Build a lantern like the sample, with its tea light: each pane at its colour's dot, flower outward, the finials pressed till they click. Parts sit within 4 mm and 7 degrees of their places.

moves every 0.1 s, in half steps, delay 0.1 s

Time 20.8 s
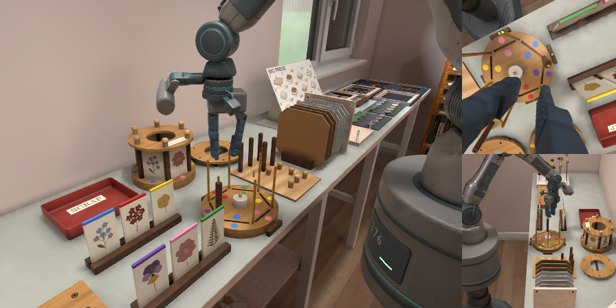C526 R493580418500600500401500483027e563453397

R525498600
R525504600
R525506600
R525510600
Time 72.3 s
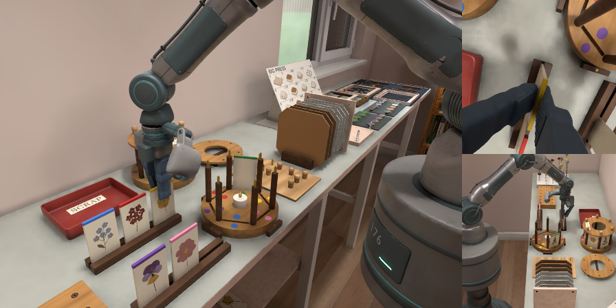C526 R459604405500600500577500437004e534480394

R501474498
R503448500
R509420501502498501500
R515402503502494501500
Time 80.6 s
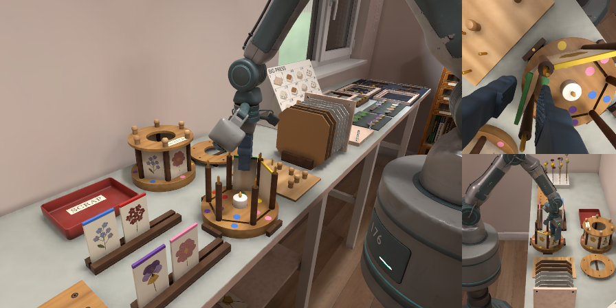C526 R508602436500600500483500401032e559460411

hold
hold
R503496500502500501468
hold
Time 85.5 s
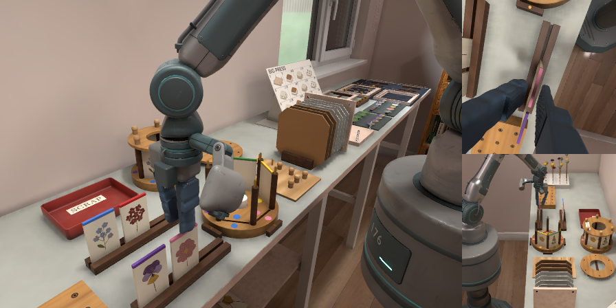C526 R479593362500600500577500437018e548463372

R502522504
R500534503
R500540503
R499536502
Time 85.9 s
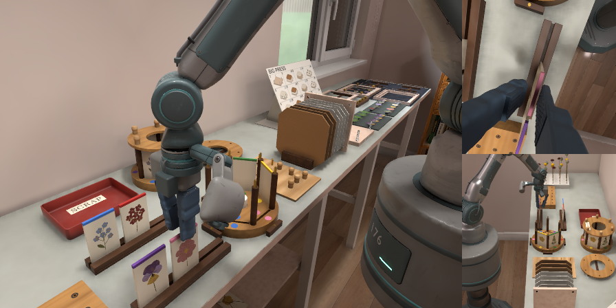C526 R478599363500600500577500437018e546465372

R500526503
R502512501
hold
hold
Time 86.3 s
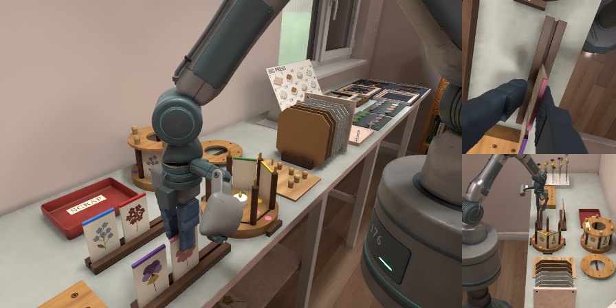C526 R478604363500600500577500437018e542469371

R502496501500500500482
hold
hold
hold
hold
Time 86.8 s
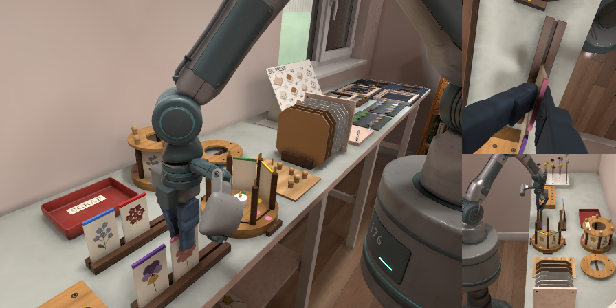C526 R478604363500600500577500437004e542469371

hold
R503494500
R503474500
R502450501
R509426509
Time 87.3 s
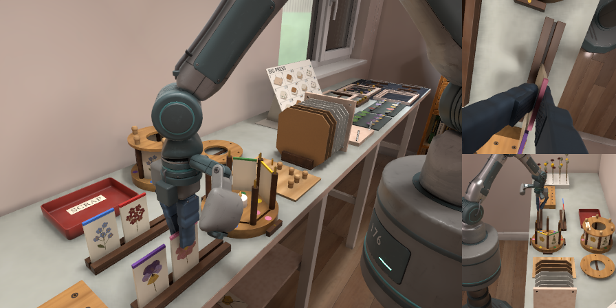C526 R478599363500600500577500437004e545466372

R519414518
R535414534
R547422548
R556432559
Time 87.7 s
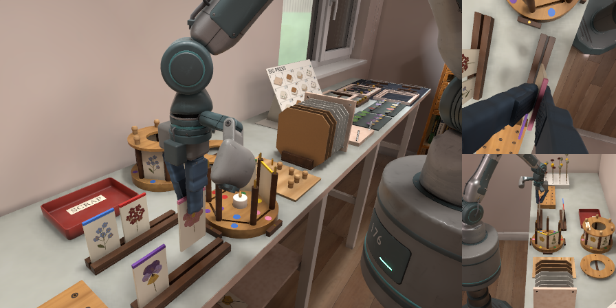C526 R483584368499600500577500437004e554458374

R561440562
R565448565
R566452566
R568458570
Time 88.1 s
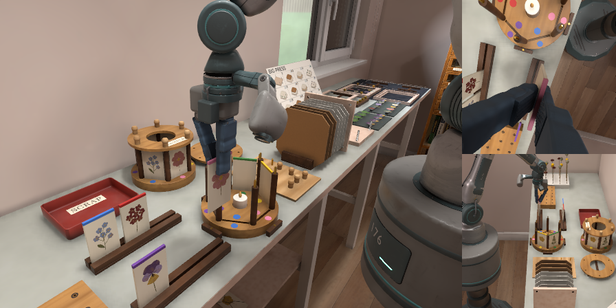C526 R498570384499600499577500437004e573446382

R572464572
R573470573
R573478571
R565494565
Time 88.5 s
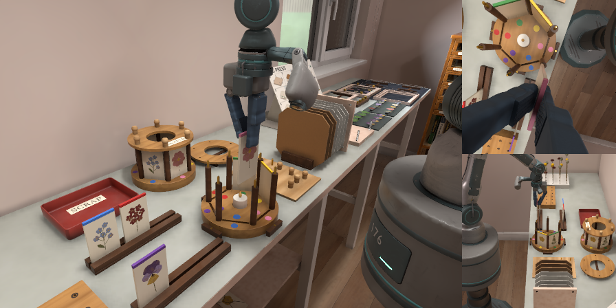C526 R512564399499600499577500437004e587441386

R554510555
R535522534
R517526514
R505518503
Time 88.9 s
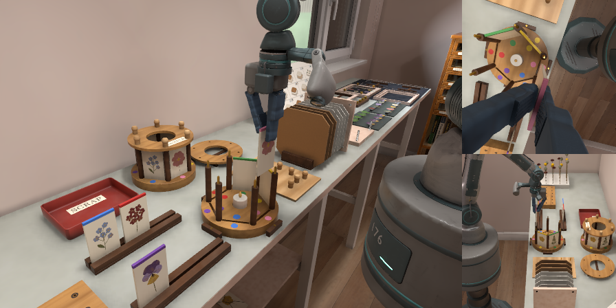C526 R520567407500600500577500437004e590440388

hold
hold
hold
R503508500
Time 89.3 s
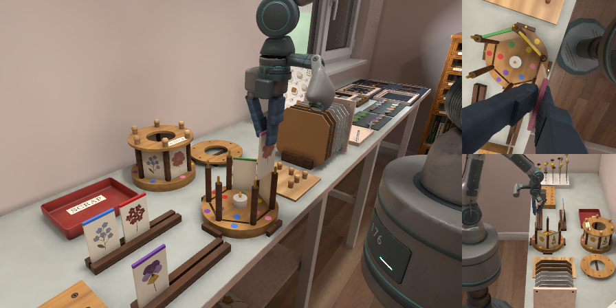C526 R520569407500600500577500437004e589441388

R503522500500502500500
R503534500
R503544500
R503566500
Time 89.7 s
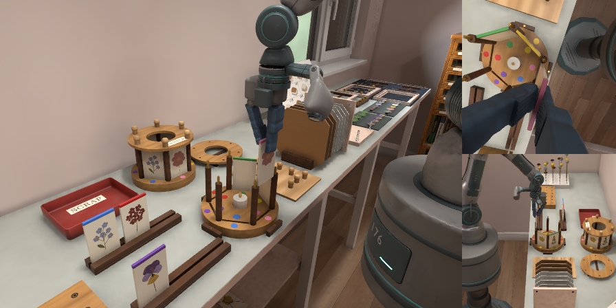C526 R520575408500600500577500436004e585442389

R501586498
R501586498
R504570498
R504550498
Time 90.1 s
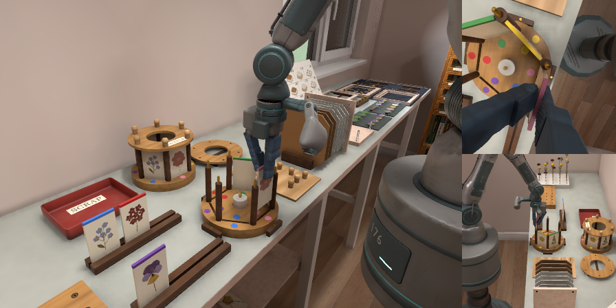C526 R520593408500600500577500436004e572447393

R503534500
R503524500
R503520500
R501512498
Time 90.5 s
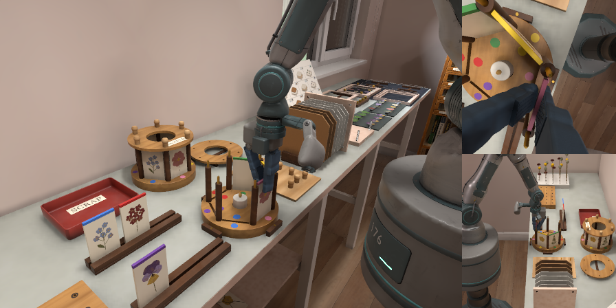C526 R520601408500600500577500436004e564452396

R501502498502500501510
R501496498502500504503
hold
R500498500500500500500
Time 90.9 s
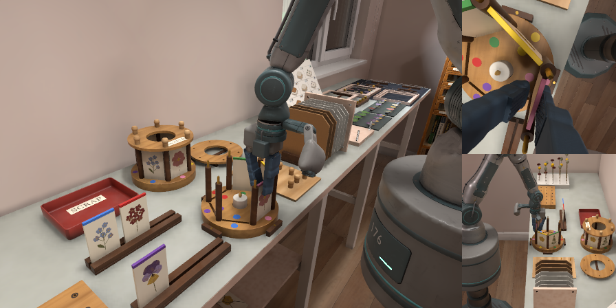C526 R520602408498600501577502436008e564452395

R500498500
hold
hold
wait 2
R503496500
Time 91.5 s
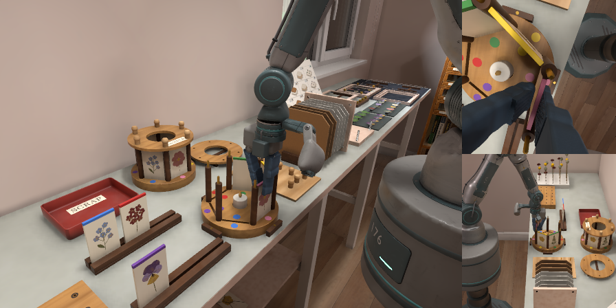C526 R520602408499600501577501436008e563453395

R503494500
R503488500
R501484498
R502480497
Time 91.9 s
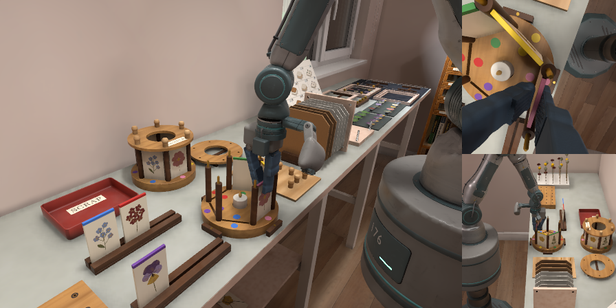C526 R520600408499600501577501436008e565452395

R504478498
R505472496
R505466496500500500510
R506462495
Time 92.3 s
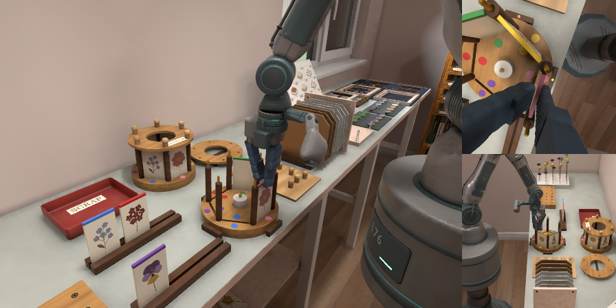C526 R520594407499600501577501436008e570449394

R499458494
R471456489
R440456485
R416464480
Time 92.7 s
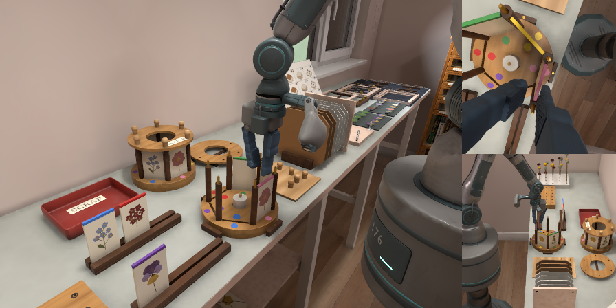C526 R514585405499600501577501436018e573447391

R404476477
R401486474
R398490475
R398494475
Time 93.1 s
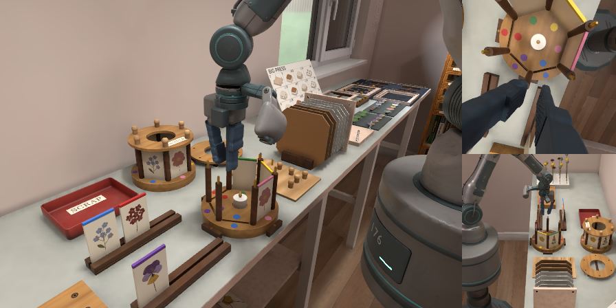C526 R496582401500600501577501436018e566450389

R398500475
R400504476499500502500
R400508476
R400512476
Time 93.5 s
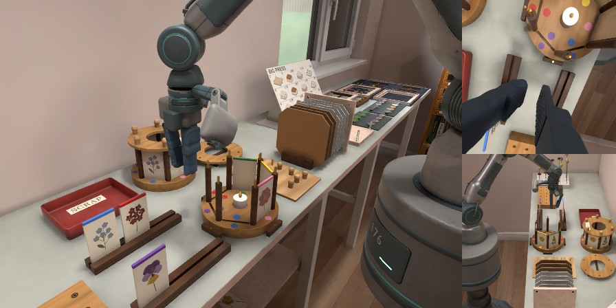C526 R471583395500600500577500436018e548463387

R400518476
R407526476
R419532480499500502500
R446534487
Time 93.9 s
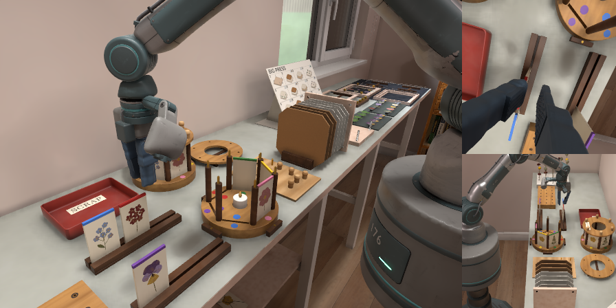C526 R451588389500600500577500436018e535478385

R475530494
R494514498
R500502500
hold
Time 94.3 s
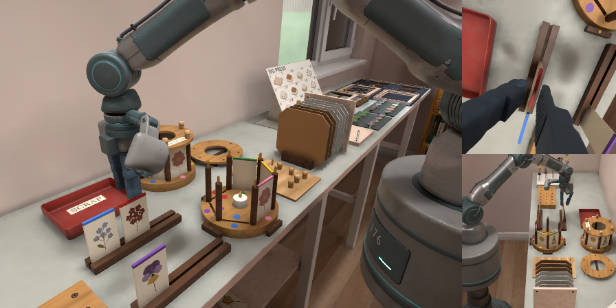C526 R447593389500600500577500436018e531482385

hold
hold
R503514500
R503532500500498500500
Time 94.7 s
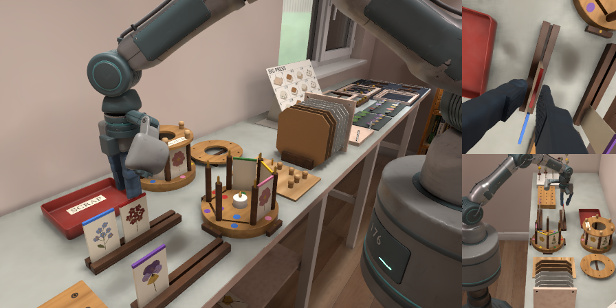C526 R447593389499600500577500436018e531482385

R502540501
R500536503
R500528503
R500522500500500500482
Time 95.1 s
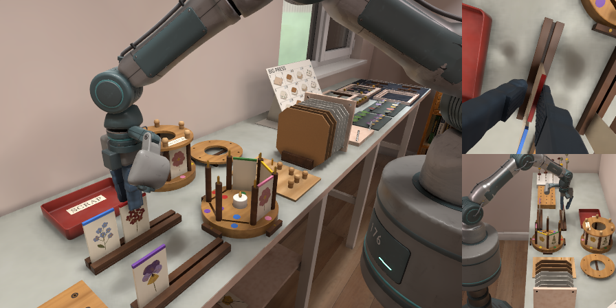C526 R446602389500600500577500437018e528487385

R500510500
hold
hold
hold
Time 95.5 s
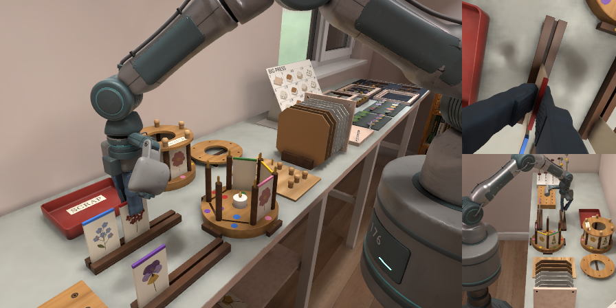C526 R446604389500600500577500437004e528488386

hold
R503494500
R503474500
R503452500502502501500
R509434504502512501500
R516430511500526500500
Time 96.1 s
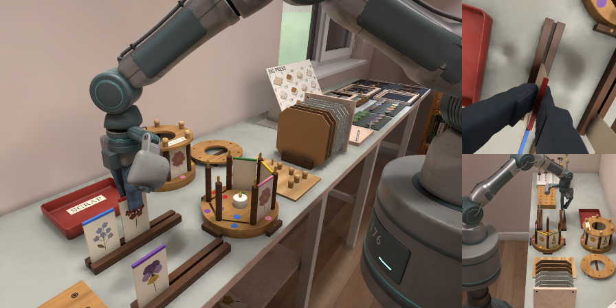C526 R446599389500600500577500436004e529486385

R527436521498548499500
R534446529500564500500
R539454532501570498500
R537458534501572498500
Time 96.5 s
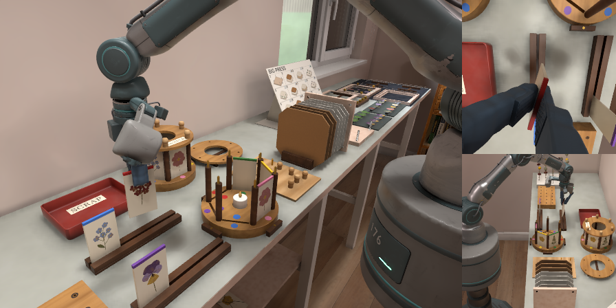C526 R451586394499600500552500415004e536476387

R537464534500574500500
R539466532500574500500
R540468533500572500500
R540468533500572500500
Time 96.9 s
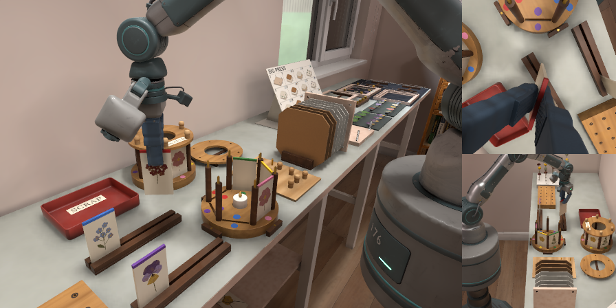C526 R460578402500600500493500400004e544467391

R540470533500574500500
R539472532501574498500
R537474534501574498500
R539476532500574500500
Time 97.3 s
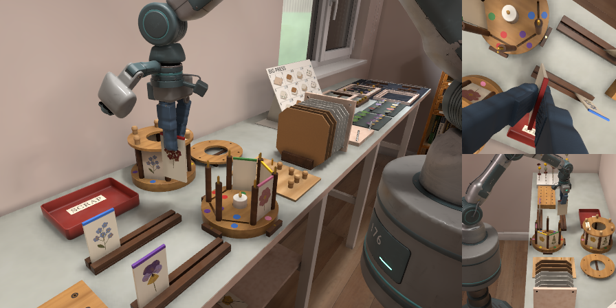C526 R468572410500600500442500419004e551461394

R539476532502574501500
R539476532503574500500
R539478532501574498500
R539480532500574500500
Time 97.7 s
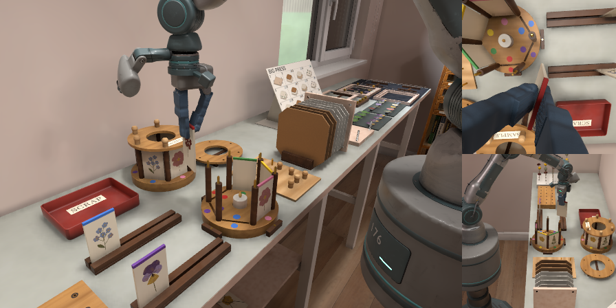C526 R475568416500600500411500455004e556458396

R540484533500572500500
R539484532500572500500
R539488532500574500500
R539490532503574500500
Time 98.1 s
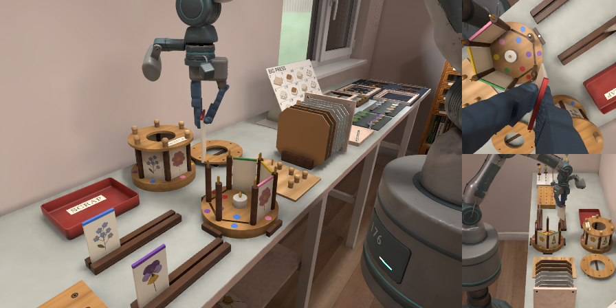C526 R482565424500600499400500509004e562454398

R537500531503568500500
R532508525500560500500
R521518515500540500500
R513522506501518498500
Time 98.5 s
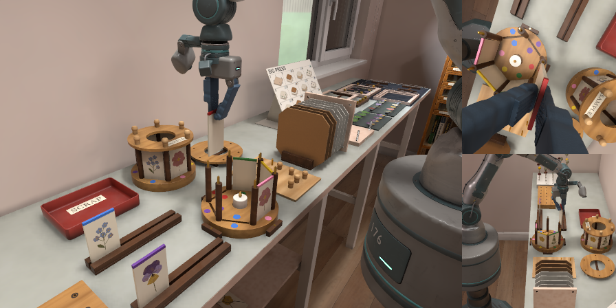C526 R490565430499600500417500556004e567452400

R504514501501506498500
R501502498
hold
R504496498
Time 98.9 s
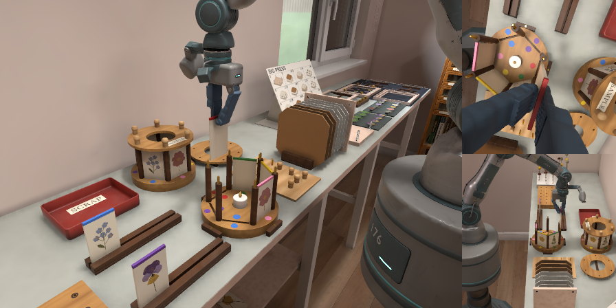C526 R491569432500600500423500563004e566453401

hold
hold
R501508498
R501520498502502501500
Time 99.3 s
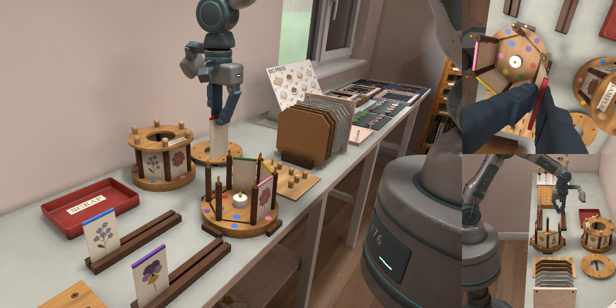C526 R491569432500600500423500563004e566453401

R502532497
R502542497
R502566497
R501586498
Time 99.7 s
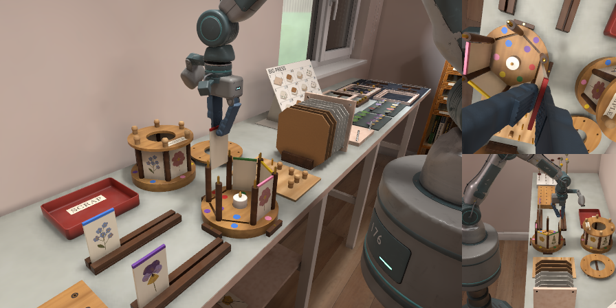C526 R491578432500600500423499564004e563455402

R503588500
R504572498
R504550498
R502534497
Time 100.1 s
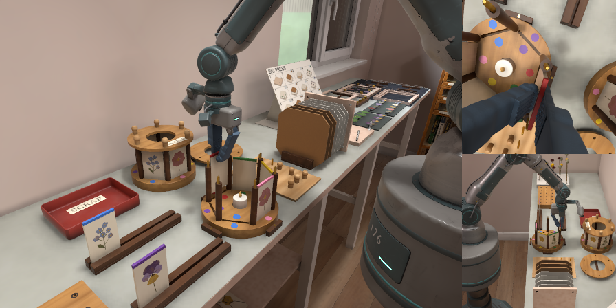C526 R491597432500600500423500564004e553463406

R502526497
R502522497
R504510498
R504502498498500499510
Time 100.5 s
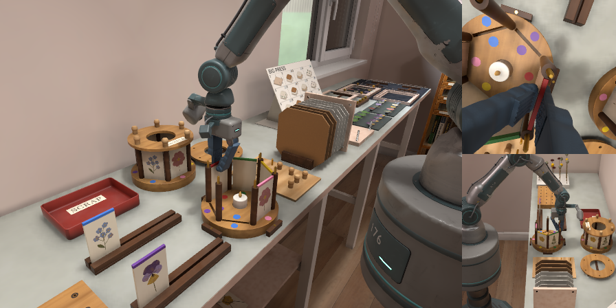C526 R491602431500600500423499564004e551465407

R503496500497500498503
R501496498498500499500
hold
R502498497
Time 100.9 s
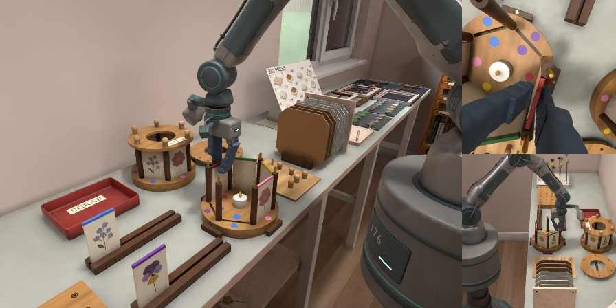C526 R491602431501600499423501564008e550466408

hold
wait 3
R503494500
R503492500
R503488500
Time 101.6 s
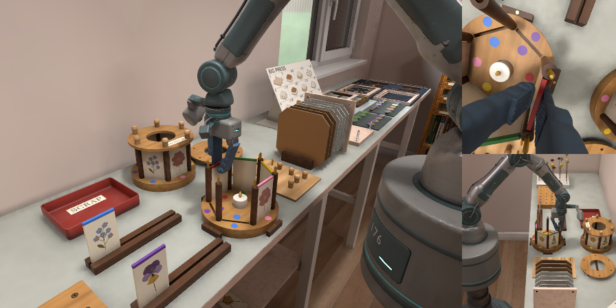C526 R491601431501600499423501564008e550466408

R501486498
R501480498
R501476498
R500470500
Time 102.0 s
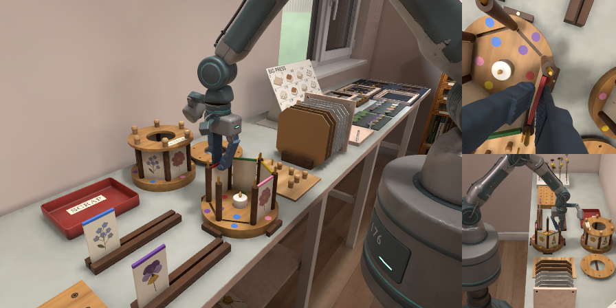C526 R491599431501600499423501564008e551464407

R499466502500500500510
R497460500500498500500
R495456494500492500500
R490456473500470500500
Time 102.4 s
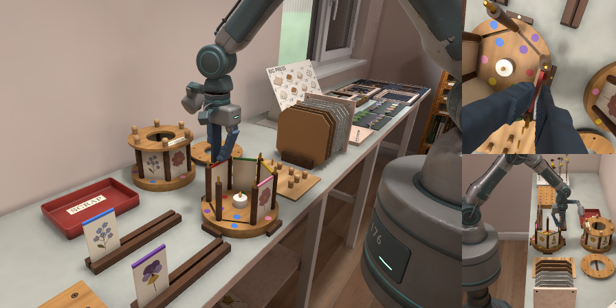C526 R490592432501600499423501564010e554462406

R487460449500446500500
R483468434500430500500
R482478429500426500500
R480486427500426500500
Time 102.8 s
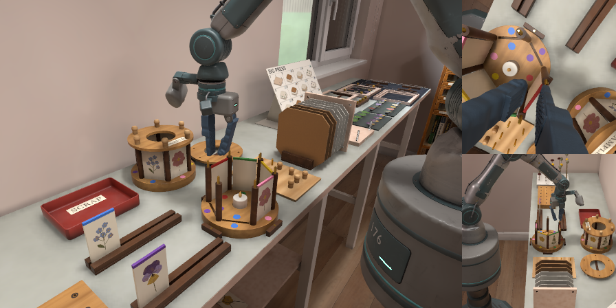C526 R487584421501600500404501526018e556458398

R482488429500424500500
R482490429500424500500
R482492429499424502500
R483496427497426500500
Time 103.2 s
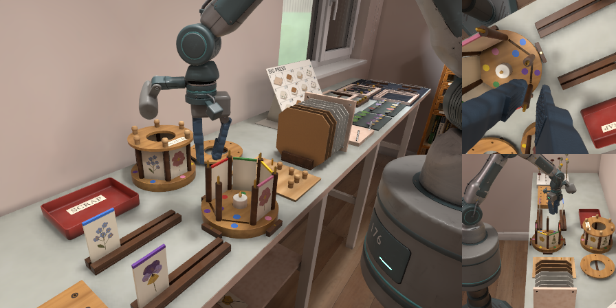C526 R482582406501600501404501470018e555457391

R482496429498426499500
R482498429500424500500
R482500429499424502500
R482500429497426500500
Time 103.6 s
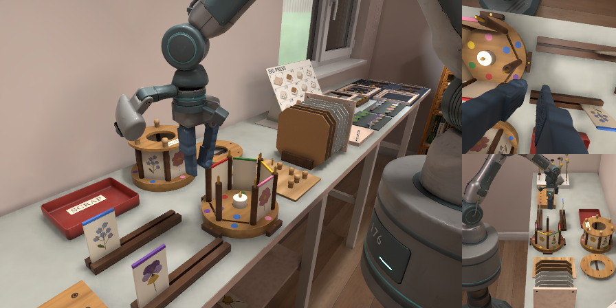C526 R478582392501600501430501428018e554458386

R482502429497426500500
R482504429498424499500
R482504429500424500500
R482506429499424502500
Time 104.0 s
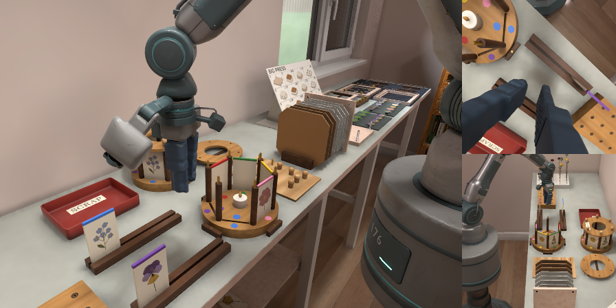C526 R474583377500600501479501402018e551460379

R481508430497424500500
R481512430498426499500
R481516430498426499500
R482522431499428502500
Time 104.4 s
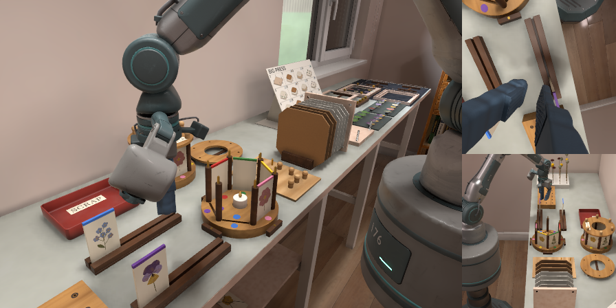C526 R469585359500600501542501409018e546466369

R485526438499434502500
R489526456498452499500
R494526477498472499500
R499514492499488502500
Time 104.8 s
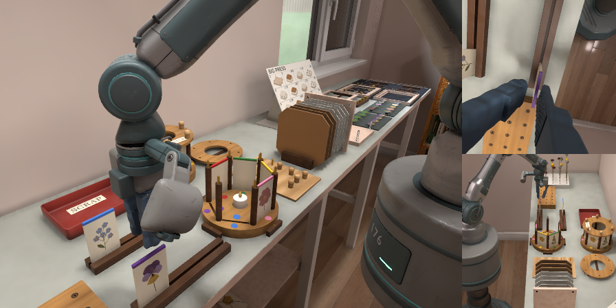C526 R466591348500600500574500433018e542470365

R501502498
hold
hold
hold
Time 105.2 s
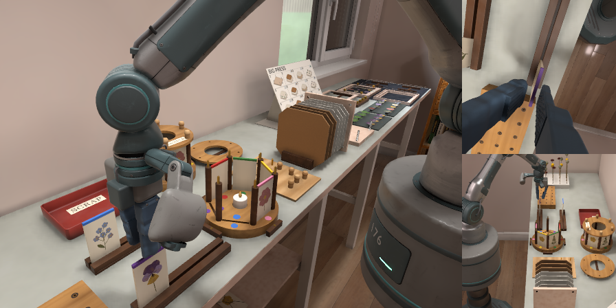C526 R466593347499600500578500437018e541471364

hold
R503498502
R502498504
hold
hold
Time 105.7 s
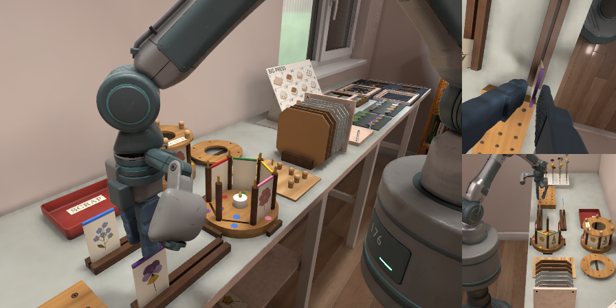C526 R466593347499600500577500437018e541471364

hold
R503514500
R504532501
R503540502
R500536503498500499500
